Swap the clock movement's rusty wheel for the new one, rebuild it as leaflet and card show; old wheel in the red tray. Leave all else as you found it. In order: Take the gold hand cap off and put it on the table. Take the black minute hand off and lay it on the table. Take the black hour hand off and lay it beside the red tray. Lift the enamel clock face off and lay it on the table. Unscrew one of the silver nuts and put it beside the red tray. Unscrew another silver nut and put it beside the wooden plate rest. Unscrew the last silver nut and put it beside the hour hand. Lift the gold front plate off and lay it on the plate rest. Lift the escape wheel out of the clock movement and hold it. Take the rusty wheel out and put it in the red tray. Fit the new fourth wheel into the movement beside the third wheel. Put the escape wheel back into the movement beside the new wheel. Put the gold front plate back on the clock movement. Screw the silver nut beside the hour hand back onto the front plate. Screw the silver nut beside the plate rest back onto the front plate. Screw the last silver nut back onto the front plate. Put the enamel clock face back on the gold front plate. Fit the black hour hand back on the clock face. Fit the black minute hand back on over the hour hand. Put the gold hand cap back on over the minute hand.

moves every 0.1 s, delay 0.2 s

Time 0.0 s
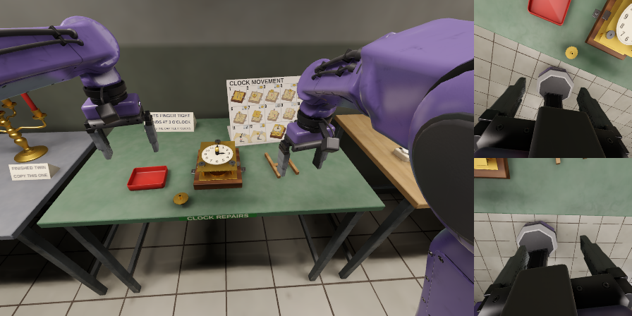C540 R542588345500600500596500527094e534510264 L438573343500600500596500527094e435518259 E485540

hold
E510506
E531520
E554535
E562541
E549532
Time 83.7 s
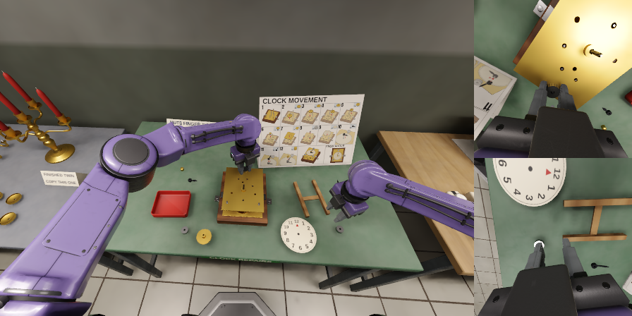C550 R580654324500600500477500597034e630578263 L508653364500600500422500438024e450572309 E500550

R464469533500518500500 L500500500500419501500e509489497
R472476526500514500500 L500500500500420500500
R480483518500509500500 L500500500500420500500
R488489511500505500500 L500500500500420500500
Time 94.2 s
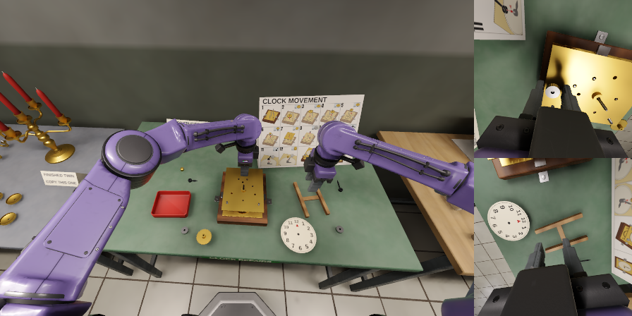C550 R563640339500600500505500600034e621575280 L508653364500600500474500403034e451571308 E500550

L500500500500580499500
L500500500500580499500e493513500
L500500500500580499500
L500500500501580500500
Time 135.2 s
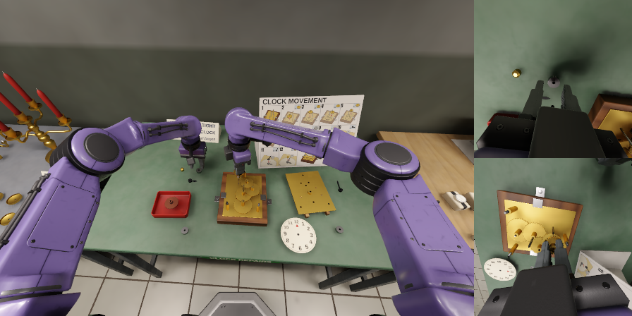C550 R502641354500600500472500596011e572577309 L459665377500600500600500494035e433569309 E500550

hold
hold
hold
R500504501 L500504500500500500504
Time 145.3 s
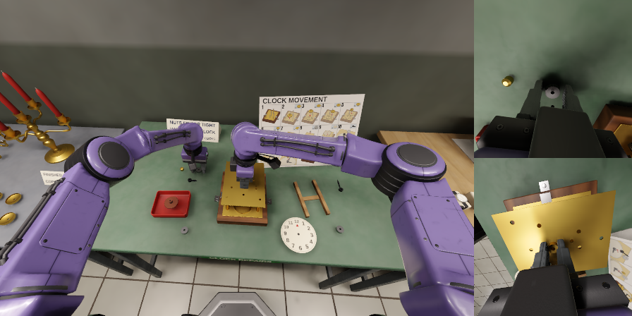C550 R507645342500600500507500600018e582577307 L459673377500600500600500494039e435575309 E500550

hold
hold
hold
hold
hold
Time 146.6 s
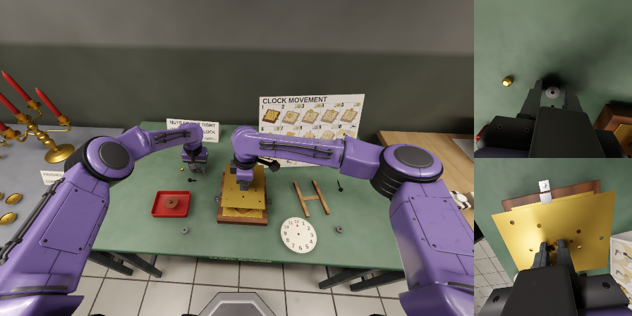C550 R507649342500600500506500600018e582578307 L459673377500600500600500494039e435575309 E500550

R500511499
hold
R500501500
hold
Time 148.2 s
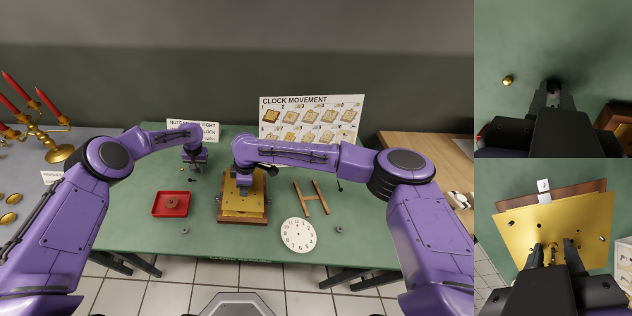C550 R507653342500600500507500600038e581580307 L459673377500600500600500494024e435575309 E500550

R501478500 L504480499500495500500
R500467500 L511470497500489500500
R504463498500499500500e507482499 L522462494500481500500
R510468495500497500500 L534458490500475500500e511465497
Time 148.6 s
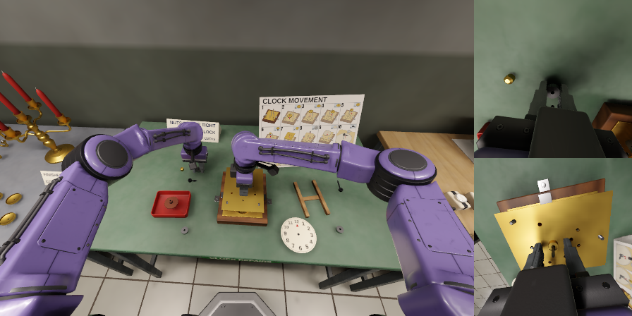C550 R507650342500600500507500600038e582578307 L460670377500600500600500497024e434571309 E500550

R523481491500494500500 L543457487499471500500
R538495487500492500500 L549457486499469500500
R551508483500490500500 L552462485499469500500
R559515479500490500500e551508474 L555471484500469500500
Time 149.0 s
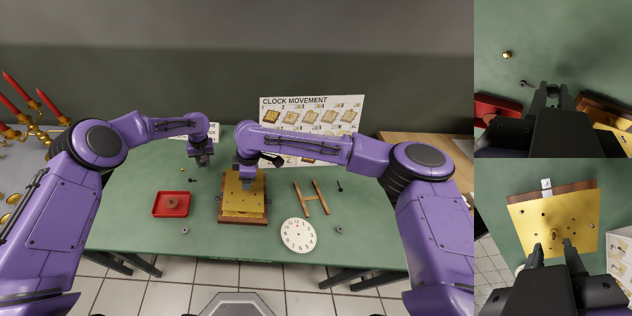C550 R511641341500600500503500600038e589575305 L471657374500600500597500524024e440559308 E500550

R562518477499489500500e553512468 L558483483500469500500
R563520477499489499500e553511463 L561491482500468500500
R564520477500489499500e551510458 L559497483500470500500
R564521477500489499500e547509455 L553501485500474500500
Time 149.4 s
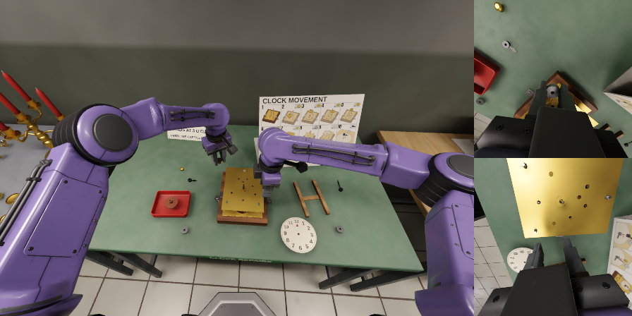C550 R529645334499600500491500600038e606577295 L488647369500600500583500556024e451553305 E500550

R564520476500489500500e544507451 L542503488500479500500
R563520476499489500500e540506449 L530504491500485499500e517508497
R563520476499489499500e536504447 L518504495500491499500e508507499
R563520477500489499500 Le502505501
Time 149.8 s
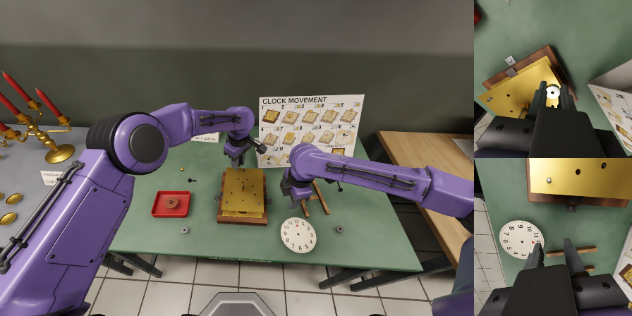C550 R550652327499600501479499598038e621580280 L504648365499600500563501577024e461556303 E500550

R564520477500489499500
R564520477500489500500 L501500499
R560519478500489500500
R554517480500490500500
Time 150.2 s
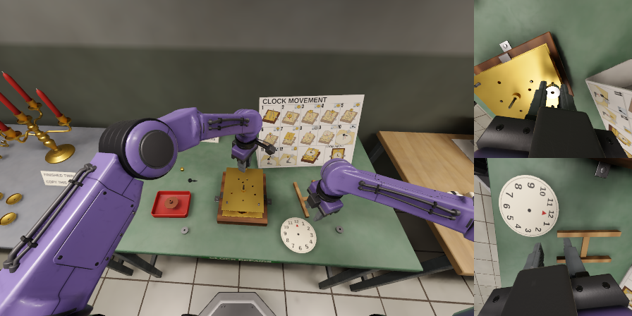C550 R571658320500600500467500594038e631580262 L508649364500600500559500581024e462557303 E500550

R543513485500492499500
R531509489
R519505493500497499500
hold
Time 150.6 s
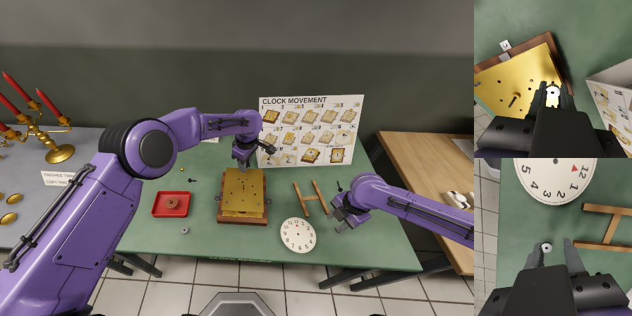C550 R588664314500600500457500590038e634579250 L508649364500600500559500581024e462557304 E500550

hold
hold
R500500500
hold
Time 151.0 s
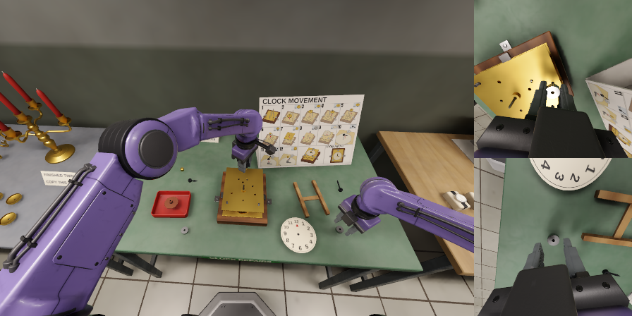C550 R591665313500600500455500589038e634578248 L508649364500600500559500581024e462557303 E500550

R500501500
R500505500 L499503500
R500510500 L499506500
R499517500 L499509500
R499521501 L500509500
R500520500 L500510500
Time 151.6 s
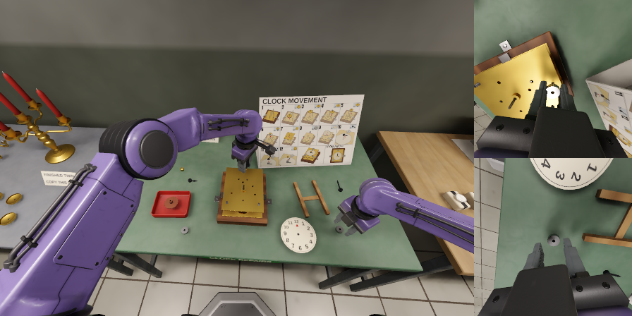C550 R591667313500600500455500589038e634579249 L508650364500600500559500581024e462558304 E500550

R500515500 L500509500500504500500
R500509500 L500507500500525500500
R500504500 L500503500500549500500
L500502500500567500500
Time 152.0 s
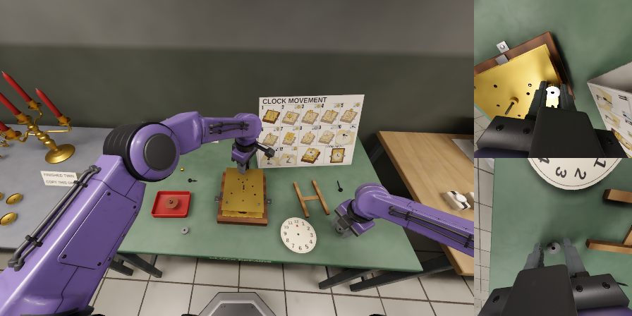C550 R591673313500600500455500589038e633580251 L508653363500600500561500579024e462560304 E500550

L500502500500576500500e486510506
L499502500500579500500
L499502500500580500500
L499502500500581500500
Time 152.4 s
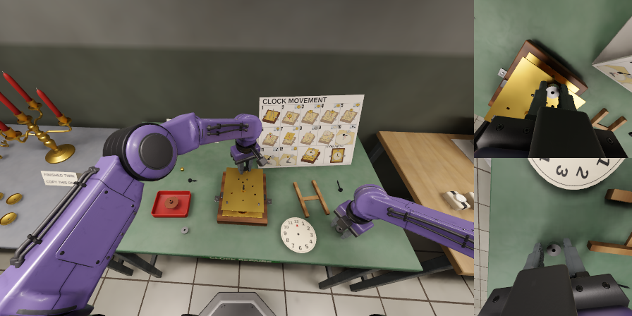C550 R591673313500600500455500589038e634580251 L508653364500600500598500520024e459562306 E500550

L499502500500581500500
L499502500500581500500e488515506
L499502500500581500500
L499502500500581500500
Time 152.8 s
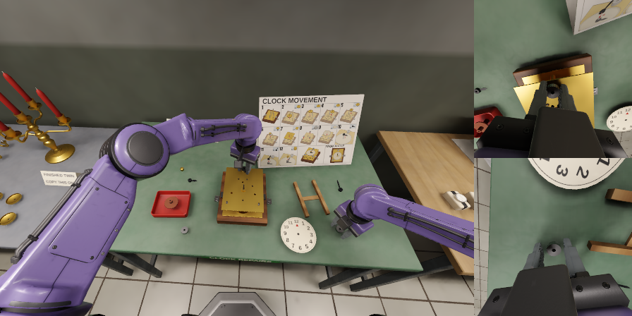C550 R591673313500600500455500589038e633580251 L508653364500600500577500436024e455565307 E500550

L499502500500581500500
L499502500500581500500
L499502500500581500500e491515503
L499502500500580500500
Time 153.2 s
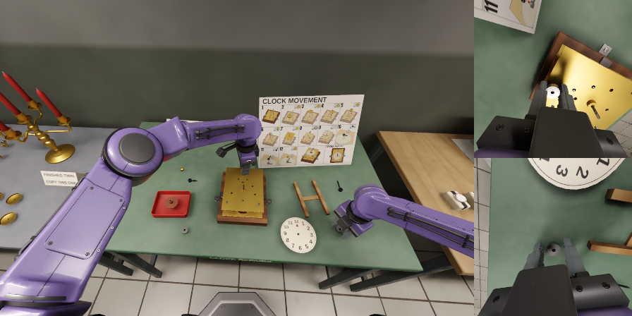C550 R591673313500600500455500589038e633580251 L508653364500600500498500400024e452569308 E500550

L499502500500580500500
L499502500500580500500
Re500500500 L499502500500581500500e494514501
L499501501500581500500
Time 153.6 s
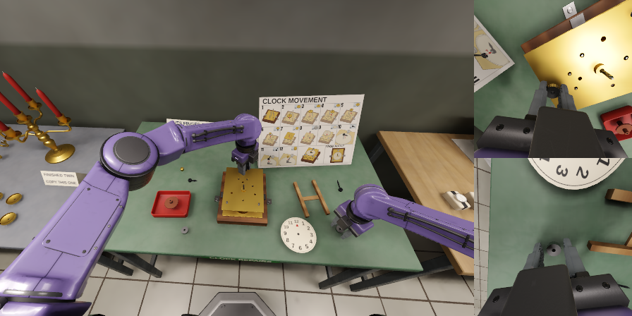C550 R591673313500600500455500589038e634580251 L508653364500600500421500439024e449573309 E500550

L499501501500581500500
L500501501500581500500e496515500
L500501501500577500500
L500501501500556500500
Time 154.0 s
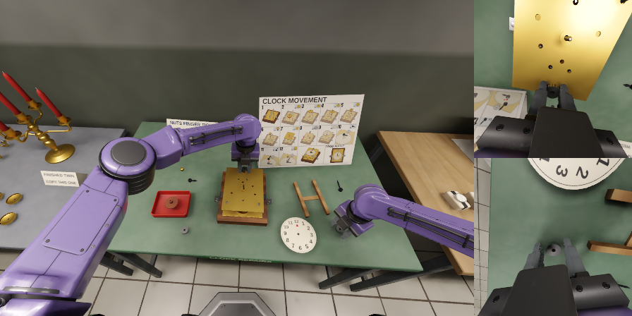C550 R591673313500600500455500589038e634580251 L508653364500600500403500524024e448577309 E500550

hold
hold
hold
L500501500500501500500
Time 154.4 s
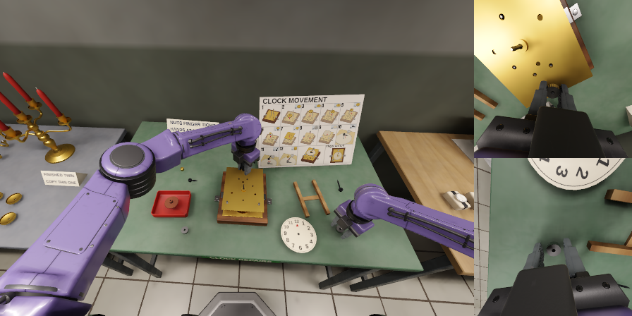C550 R591673313500600500455500589038e634580251 L508653364500600500433500574024e447579309 E500550

hold
hold
hold
L500501500500500500510
hold
